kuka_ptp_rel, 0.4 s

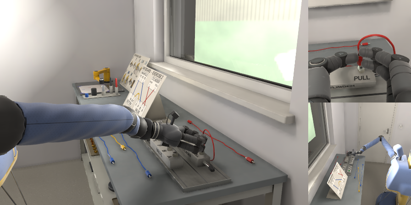R joints 119 58 -125 118 -17 -42 -143, 938 -305 106, 94 10 -31, 7 -99 -12, 2, tips 0 -14 160, 15 7 161, -15 15 163. Torso joints 376. Base. Camera 573 -1284 538, 18 95 -27, 98 -19 -1

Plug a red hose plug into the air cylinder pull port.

PTP_REL {A1 -0.01, A2 -0.05, A3 0.11, A4 0.06, A5 -0.12, A6 -0.10, A7 0.09}
GRIP(0.0)
SET_thumb({thumb_x 0.0, thumb_y -1.9, thumb_z 2.0})
SET_index({index_x 0.0, index_y 1.5, index_z 1.1})
